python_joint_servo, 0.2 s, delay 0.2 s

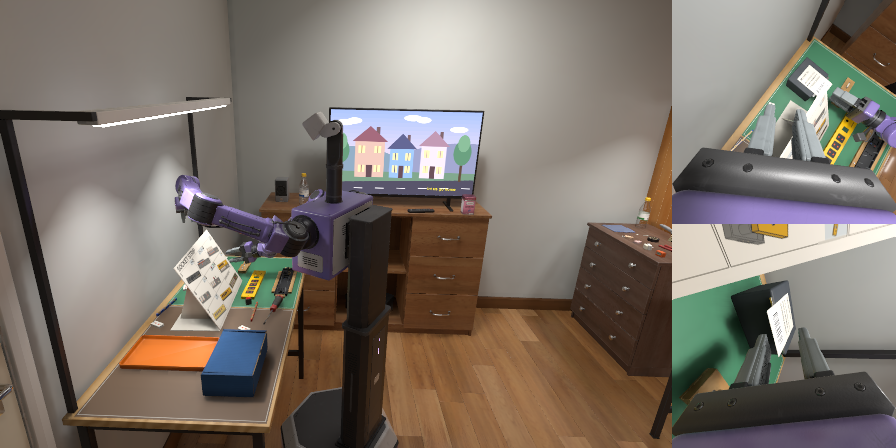R joints 84 26 53 84 -42 46 33, 671 -60 879, 88 40 -26, 24 11 97, 37. L joints 122 42 63 84 95 61 -14, 665 175 1140, 49 -32 -81, -56 -83 -1, 25. Torso joints 780. Base. Camera -704 1279 1687, 48 -82 -32, -86 -51 2
right.servo_j([1.462, 0.458, 0.933, 1.468, -0.735, 0.806, 0.575])
right.gripper.move(0.037)
left.servo_j([2.125, 0.725, 1.100, 1.459, 1.662, 1.067, -0.249])
left.gripper.move(0.025)
torso.move(0.780)
base.move(0.000, 0.000, 0.000)

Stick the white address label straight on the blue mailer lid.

right.servo_j([1.387, 0.362, 0.965, 1.266, -0.795, 0.734, 0.686])
right.gripper.move(0.030)
left.servo_j([2.126, 0.725, 1.100, 1.460, 1.661, 1.067, -0.248])
